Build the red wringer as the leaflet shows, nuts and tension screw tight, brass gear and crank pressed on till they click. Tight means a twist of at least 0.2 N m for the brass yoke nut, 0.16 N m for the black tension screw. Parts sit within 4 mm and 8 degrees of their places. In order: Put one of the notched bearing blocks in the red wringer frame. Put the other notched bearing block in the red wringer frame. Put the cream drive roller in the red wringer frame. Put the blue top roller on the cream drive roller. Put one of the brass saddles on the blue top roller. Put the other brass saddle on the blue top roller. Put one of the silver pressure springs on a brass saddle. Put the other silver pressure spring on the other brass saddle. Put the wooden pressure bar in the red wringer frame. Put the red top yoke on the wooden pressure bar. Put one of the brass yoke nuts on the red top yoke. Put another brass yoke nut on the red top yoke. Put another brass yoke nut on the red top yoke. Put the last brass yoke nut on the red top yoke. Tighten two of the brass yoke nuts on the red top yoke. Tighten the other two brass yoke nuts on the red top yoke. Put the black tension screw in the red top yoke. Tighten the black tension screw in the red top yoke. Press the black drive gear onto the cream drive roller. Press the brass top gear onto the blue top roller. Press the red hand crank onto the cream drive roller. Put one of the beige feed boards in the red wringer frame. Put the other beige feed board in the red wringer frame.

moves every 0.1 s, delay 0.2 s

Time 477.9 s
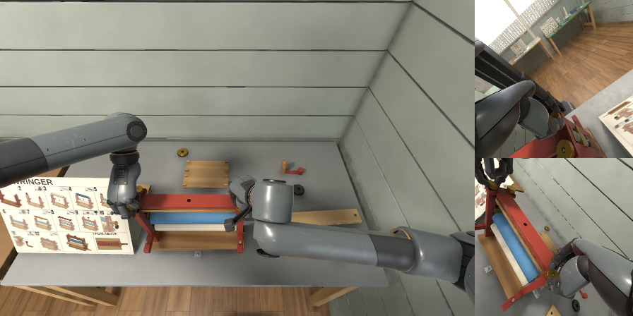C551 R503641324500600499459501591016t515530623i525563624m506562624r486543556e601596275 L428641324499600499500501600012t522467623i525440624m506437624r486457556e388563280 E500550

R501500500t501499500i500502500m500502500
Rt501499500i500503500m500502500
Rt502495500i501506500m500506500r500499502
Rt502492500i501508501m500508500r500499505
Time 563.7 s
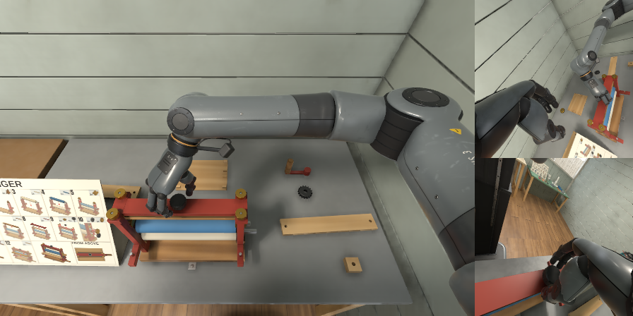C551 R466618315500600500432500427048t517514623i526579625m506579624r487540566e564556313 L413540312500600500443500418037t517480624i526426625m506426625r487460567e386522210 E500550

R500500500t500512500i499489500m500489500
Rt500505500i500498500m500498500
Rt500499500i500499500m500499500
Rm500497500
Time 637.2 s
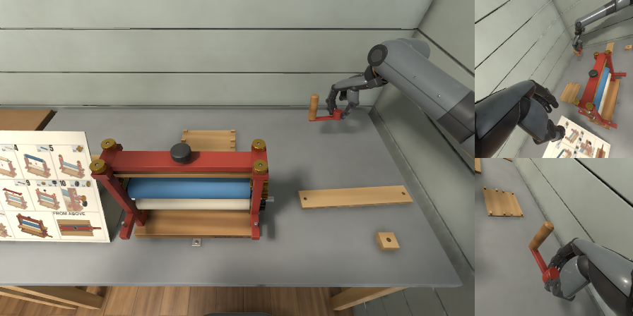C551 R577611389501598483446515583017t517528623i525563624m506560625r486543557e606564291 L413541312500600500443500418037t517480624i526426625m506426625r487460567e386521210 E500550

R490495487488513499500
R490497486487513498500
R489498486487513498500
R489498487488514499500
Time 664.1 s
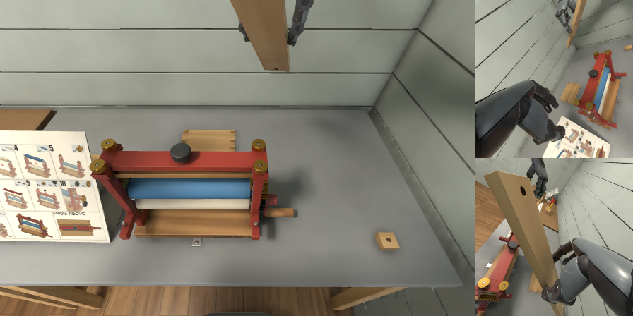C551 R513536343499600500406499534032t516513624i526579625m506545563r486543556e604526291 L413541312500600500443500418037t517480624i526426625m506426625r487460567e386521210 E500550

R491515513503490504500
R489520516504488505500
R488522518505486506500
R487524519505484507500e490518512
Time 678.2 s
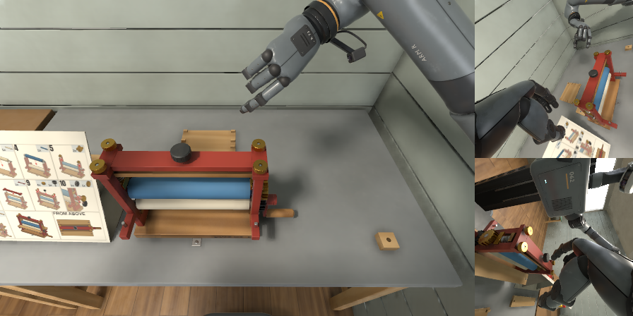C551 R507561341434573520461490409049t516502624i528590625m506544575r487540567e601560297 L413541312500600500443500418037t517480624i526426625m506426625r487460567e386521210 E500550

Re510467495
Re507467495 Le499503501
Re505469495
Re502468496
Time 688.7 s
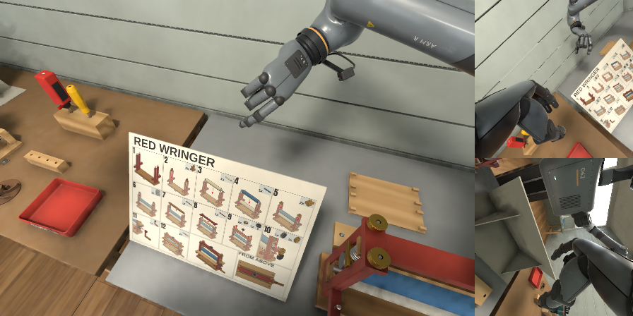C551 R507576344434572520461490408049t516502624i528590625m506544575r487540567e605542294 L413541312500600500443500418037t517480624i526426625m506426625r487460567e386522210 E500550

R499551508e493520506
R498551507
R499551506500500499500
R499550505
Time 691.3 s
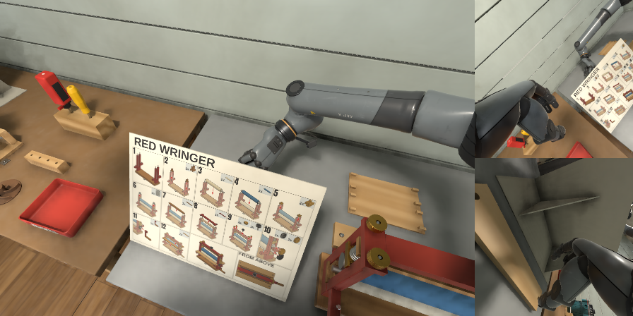C551 R506628349434573518463489408049t516502624i528590625m506544575r487540567e592553304 L413541312500600500443500418037t517480624i526426625m506426625r487460567e386522210 E500550

R503521496e503524495
R504525496e502525495
R503523497e501523495
R502520498e500520495
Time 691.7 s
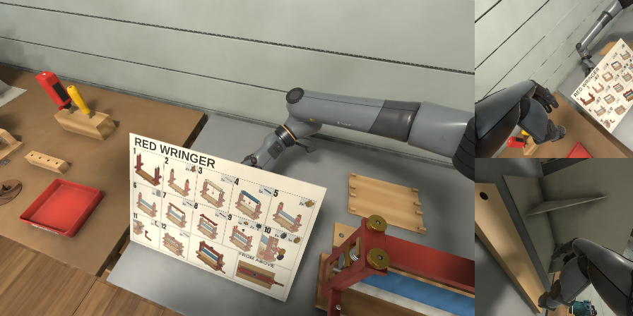C551 R507635347434573518463489408049t516502624i528590625m506544575r487540567e593561302 L413541312500600500443500418037t517480624i526426625m506426625r487460567e386522210 E500550

R501517498e498519496
R500516498e498519495
R501515499e497515497
R500513500e496513498
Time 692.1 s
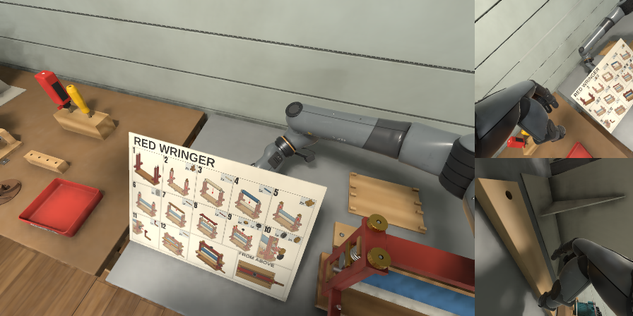C551 R508642347434573518463489408049t516502624i528590625m506544575r487540567e593568300 L413541312500600500443500418037t517480624i526426625m506426625r487460567e386522210 E500550

R500507500
R500503500500500500500t502500500
hold
Rt503502500i500497500
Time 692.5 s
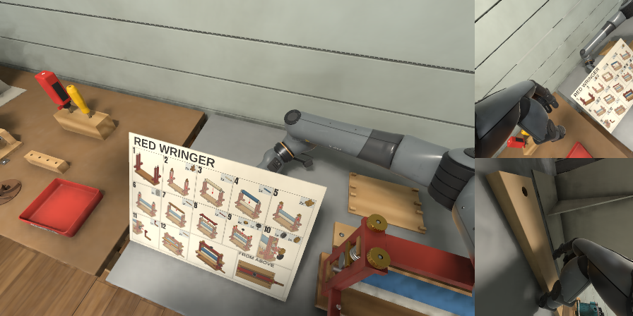C551 R508647347434573519463490408049t515502624i528590625m506544575r487540567e592573299 L413541312500600500443500418037t517480624i526426625m506426625r487460567e386522210 E500550

Rt502508500i499491500
Rt502512500i499488500
Rt502512500i499487500
Rt502511500i499488500
Rt501498500i499488500
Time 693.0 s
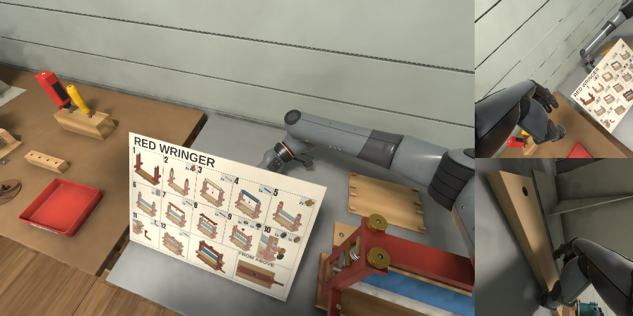C550 R507647347434572518463489408039t515509623i527584625m506544575r487540567e592573299 L413541312500600500443500418037t517480624i526426625m506426625r487460567e386522210 E500550

Rt501498500i500499500
Rt501509500i499490499m500500499r500500499
Rt502523497i498480496m500500497r500500497
Rt503530495i498472493
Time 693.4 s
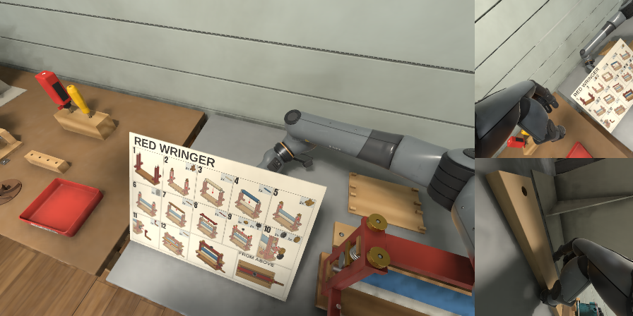C550 R507647347433572518463489408036t516510623i527580625m506544575r487540567e592573299 L413541312500600500443500418037t517480624i526426625m506426625r487460567e386522210 E500550

Rt503527495m500500497r500500497
Rt504528494i498469492m500500497r500500497
R501502501m500500497r500500497
R501497501m500500497r500500497
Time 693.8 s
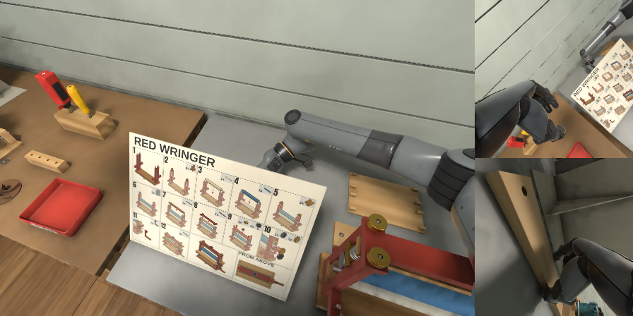C550 R507647347433572518463488408031t515514623i527580625m506544571r487541563e592573299 L413541312500600500443500418037t517480624i526426625m506426625r487460567e386522210 E500550

R501492501m500500497r500500497
R500487500
R500484500t505529494m500500497r500501497
R500481500
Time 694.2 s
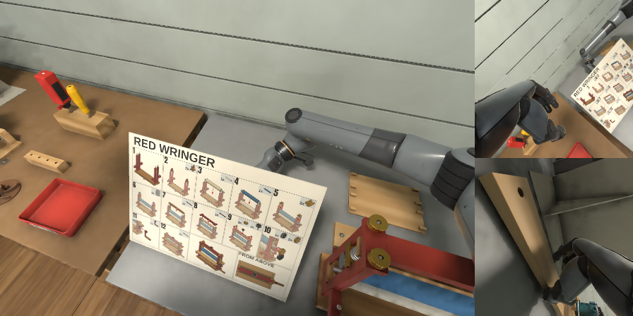C551 R508645346434573518463489408031t514514623i526579625m506544568r487541560e592572299 L413541312500600500443500418037t517480624i526426625m506426625r487460567e386522210 E500550

R499480500
R500483500t506529494m500501498r500501499
R500487500
R500493500e501494501
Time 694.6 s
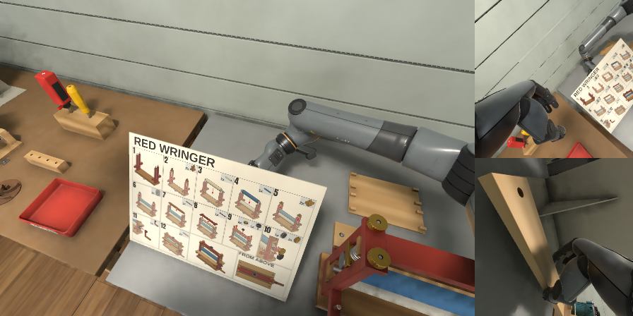C551 R508636347434573518463489408031t514514623i526579625m506544565r487542557e596568298 L413541312500600500443500418037t517480624i526426625m506426625r487460567e386522210 E500550

hold
hold
hold
R504493499500502500500
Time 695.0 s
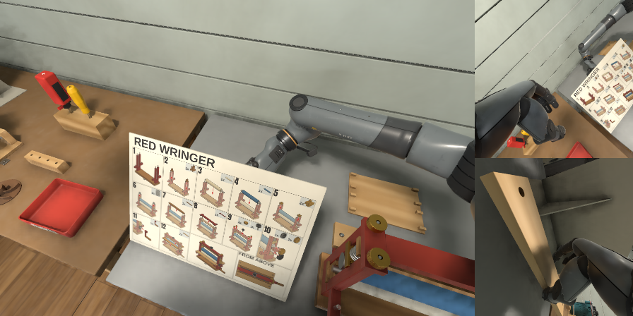C551 R508635347434573518463489408032t515514623i526579625m506545564r486542557e596567299 L413541312500600500443500418037t517480624i526426625m506426625r487460567e386522210 E500550

R507486498500504500500
R511480498500506500500
R514474497500508500500
R518467497500511500500e526476482
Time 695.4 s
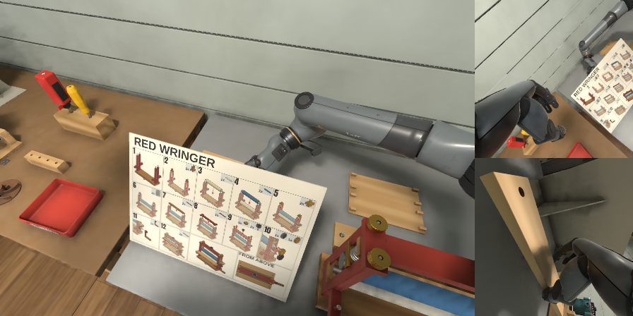C551 R510631346435573521459489409032t515514623i526579625m506545564r486542557e599565297 L413541312500600500443500418037t517480624i526426625m506426625r487460567e386522210 E500550

R521463496500512501500e527473478
R522460496500513501500e526473474
R522458496500514500500e525471472
R523458496500514500500e521469470
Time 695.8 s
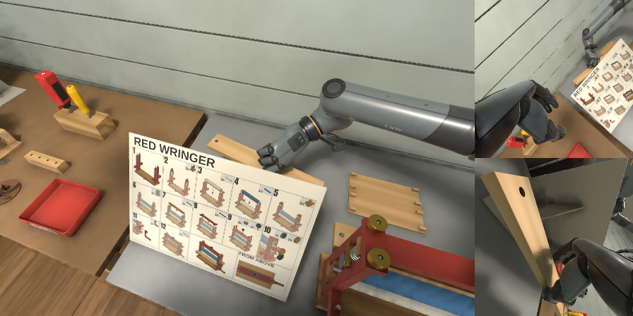C551 R518617345439573532444489418032t515514623i526579625m506545564r486542557e610556289 L413541312500600500443500418037t517480624i526426625m506426625r487460567e386522210 E500550

R523458495500513500500
R521459496500513501500
R520462497500512501500
R517468497500510500500
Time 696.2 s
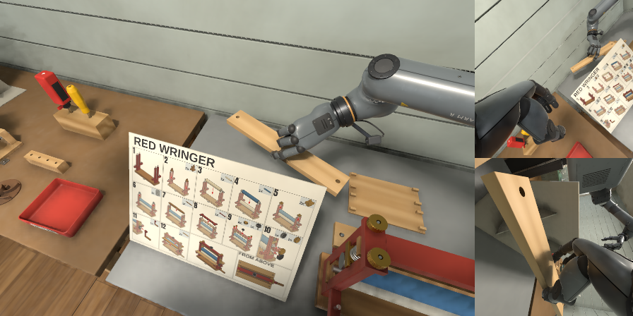C551 R528598344448573545428490432032t515514623i526579625m506545564r486542557e619542276 L413541312500600500443500418037t517480624i526426625m506426625r487460567e386522210 E500550

R514473498500509500500
R510480499500506500500
R507486499500504500500
R504493499
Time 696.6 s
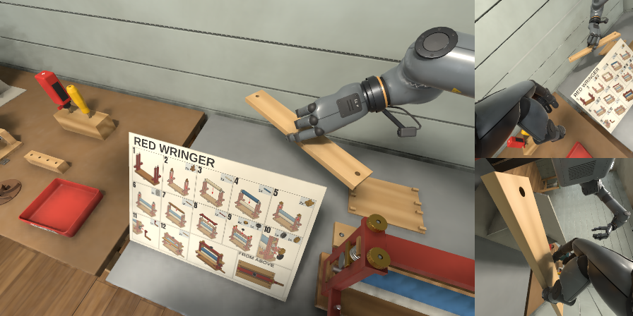C551 R536584343456573552418490444032t515514623i526579625m506545564r486542557e624533262 L413541312500600500443500418037t517480624i526426625m506426625r487460567e386522210 E500550

hold
R500500500
hold
R500499500
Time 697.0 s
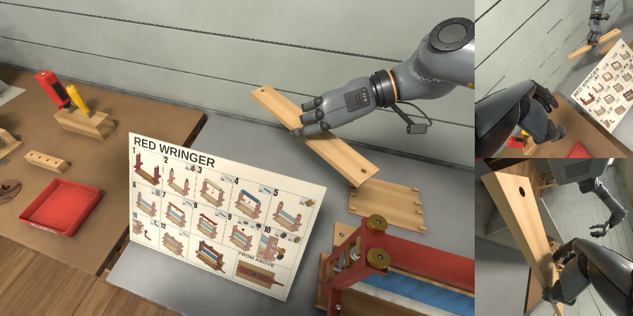C551 R537582343456573553417490446032t515514623i526579625m506545564r486542557e624532261 L413541312500600500443500418037t517480624i526426625m506426625r487460567e386522210 E500550

R500496500e500494500 L500496500e500496500
R500489500e500487500 L500489499e500489500
R500482500e500481499 L500482499e500482500
R500477499e500478499 L500477499e500479501
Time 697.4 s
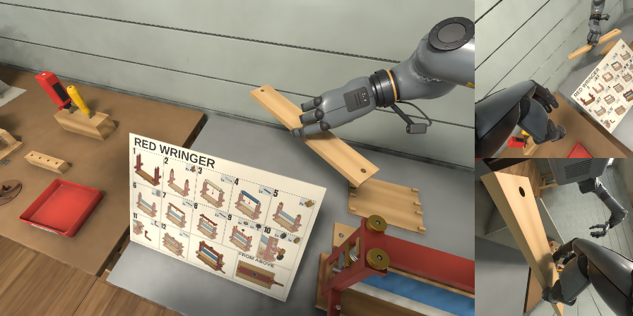C551 R537582343456573553417489446032t515514623i526579625m506545564r486542557e624531261 L413541312500600500443500418037t517480624i526426625m506426625r487460567e386522210 E500551

R500473499e500478498 L500474500e499479502
R500475499e500479499 L500476500e499480502
R500479500e500480499 L500479500e500480500
R500482500e500481500 L500482500e500481499
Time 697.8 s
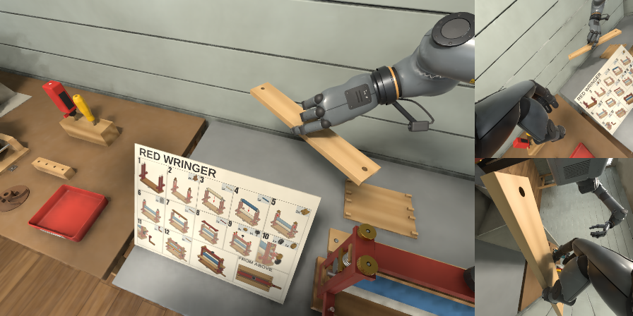C551 R537581343456573553417490446032t515514623i526579625m506545564r486542557e624532261 L413539312500600500443500418037t517480624i526426625m506426625r487460567e385523211 E500550

R500481500e500481500 L500481500e500481499
R500480500t506529494r500501500e500481500 L500481499e500481499
R500480499e500480500 L500482499e500481499
R500480499e500480499 L500481500e500480500
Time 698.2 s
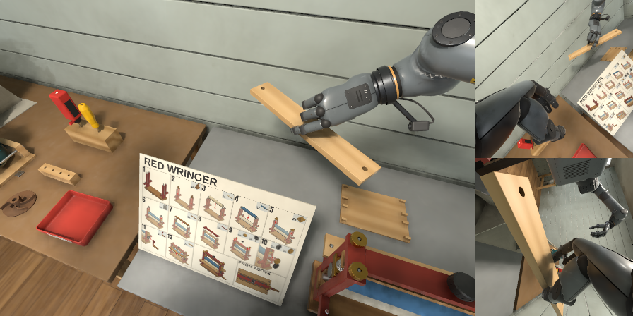C551 R537581343456573553417490446032t515514623i526579625m506545564r486542557e624531261 L413539312500600500443500418037t517480624i526426625m506426625r487460567e385521211 E500550

R500480500e500480500 L500481500e500480500
R500485500e500481501 L500485500e501480498
R500492500e500487501 L500492499e501486497
hold
